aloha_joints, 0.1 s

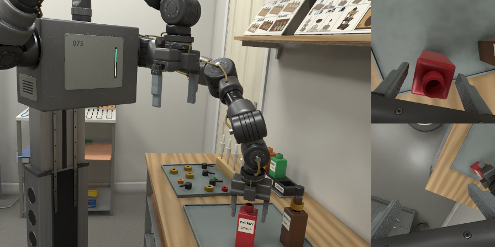R joints 140 -6 -139 91 -34 49 -170, 527 -34 462, 0 0 -100, 0 100 0, 110. L joints 84 3 -128 46 -67 18 74, 625 210 116, -7 15 -99, 90 45 0, 78. Torso joints 870. Base. Camera 1106 -639 598, -65 73 -22, 73 68 7
[1.475, 0.052, -2.228, 0.798, -1.172, 0.321, 1.291, 0.70, 2.444, -0.105, -2.420, 1.591, -0.585, 0.850, -2.963, 1.00, 0.870, 0.000, 0.000, 0.000]

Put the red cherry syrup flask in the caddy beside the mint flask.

[1.448, 0.037, -2.242, 0.755, -1.159, 0.330, 1.278, 0.70, 2.444, -0.107, -2.420, 1.589, -0.585, 0.851, -2.962, 1.00, 0.870, 0.000, 0.000, 0.000]
